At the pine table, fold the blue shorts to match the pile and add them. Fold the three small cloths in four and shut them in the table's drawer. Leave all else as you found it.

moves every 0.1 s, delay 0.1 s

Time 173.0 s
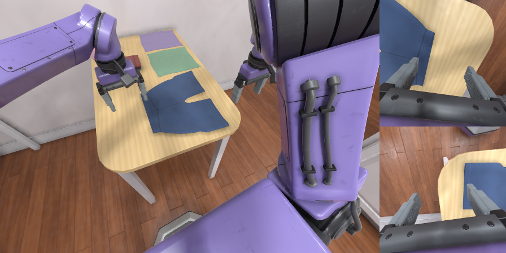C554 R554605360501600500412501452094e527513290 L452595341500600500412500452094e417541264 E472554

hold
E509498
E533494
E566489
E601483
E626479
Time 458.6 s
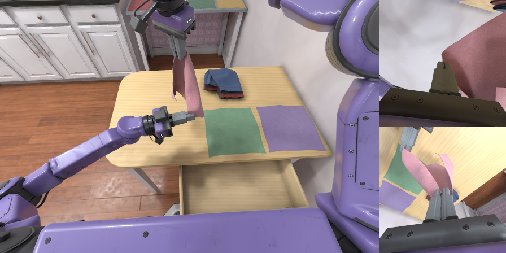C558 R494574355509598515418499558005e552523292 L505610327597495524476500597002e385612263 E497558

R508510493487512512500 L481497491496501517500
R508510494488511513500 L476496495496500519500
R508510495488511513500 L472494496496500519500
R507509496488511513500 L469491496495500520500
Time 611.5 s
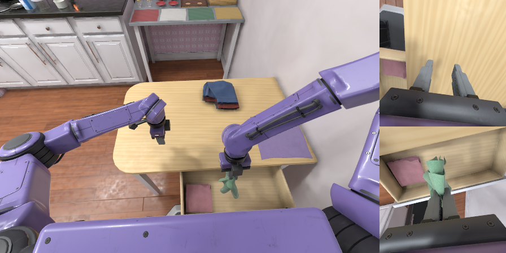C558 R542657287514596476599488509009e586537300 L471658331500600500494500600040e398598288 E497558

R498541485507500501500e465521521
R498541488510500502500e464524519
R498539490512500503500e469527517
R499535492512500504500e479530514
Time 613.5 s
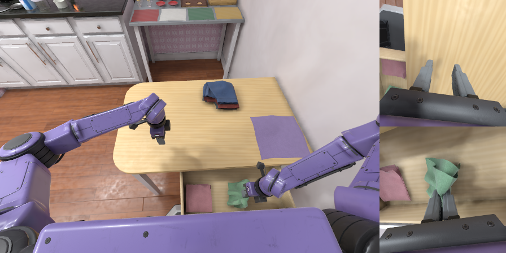C558 R564693279479598499598521506009e615566291 L471658331500600500494500600040e399598288 E497558

R522518500499499508500e521512474
R522518500499500507500
R521518501500500506500
R520517502500500505500
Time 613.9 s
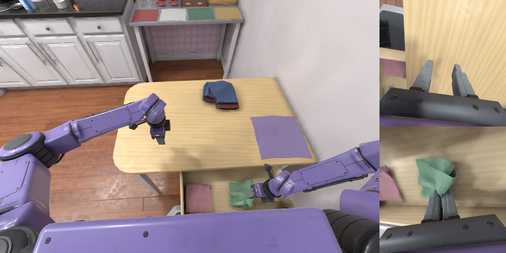C558 R571699279471596498595530506009e623570283 L471658331500600500494500600040e399598288 E497558

R520517501500500505500
R519515501500500505500
R519513501500500504500
R518511501500500504500
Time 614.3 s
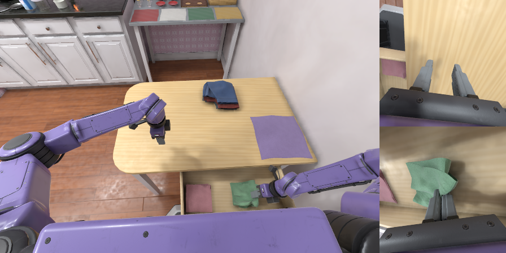C558 R578704280465594498593535506007e625574279 L471658331500600500494500600040e399598288 E497558

R515509501e500506500
R512507501500500502500e499503502
hold
hold
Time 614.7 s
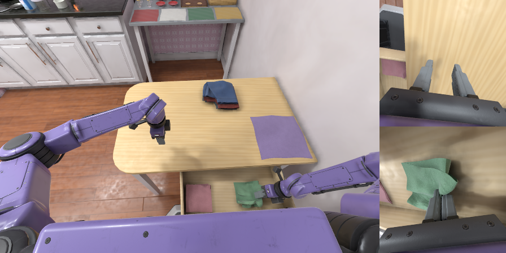C558 R583708280461592498592539506007e625576279 L471658331500600500494500600040e398598288 E497558

hold
hold
hold
R500499500500500500511
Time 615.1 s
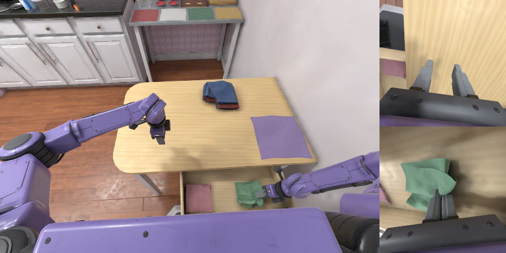C558 R583708280461592498592539506007e625576279 L471658331500600500494500600040e399598288 E497558

R500498500500500500525
R501496500
R502494500500500500511
R505490500e498488503 Le500499500
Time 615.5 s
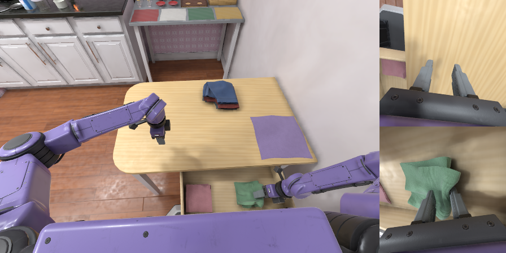C558 R584708280461592498592539506032e625576279 L471658331500600500494500600040e399598288 E497558

R507486500e497484504
R510484500500500499500e497480504
R513484501500500496500
R514482501500500492500
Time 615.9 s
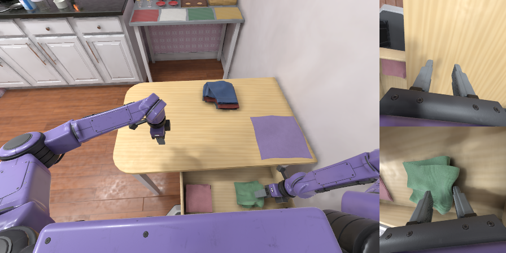C558 R586704280461592498592539506043e625571280 L471658331500600500494500600040e399598288 E497558

R512480500500500488508
R505473500501500484500
R496469499501500482500
R493474499501500486500
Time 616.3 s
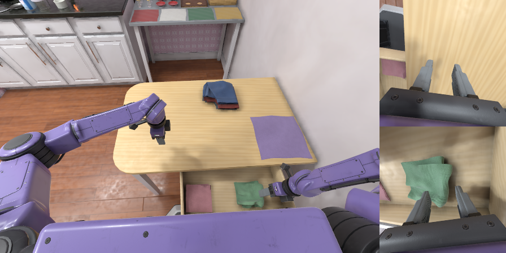C558 R590698281472596498596528506051e625564278 L471658331500600500494500600040e399598288 E497558

R495484499500500491500
hold
hold
hold
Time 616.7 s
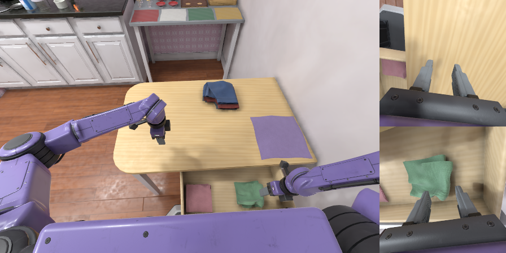C558 R588691281484599500599516506051e626559275 L471658331500600500494500600040e399598289 E497558

hold
hold
hold
R493505500500500499500
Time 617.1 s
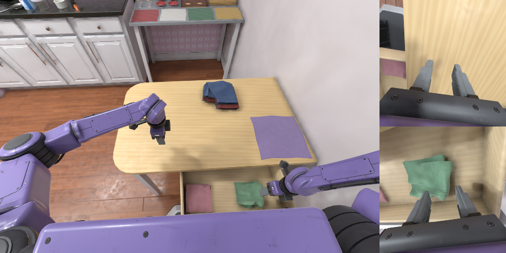C558 R588691280484599499599516506051e626559275 L471658331500600500494500600040e399598288 E497558

R485510500500500497505
R476517500500500494500
R472521501501500491503
R473524501501500490500
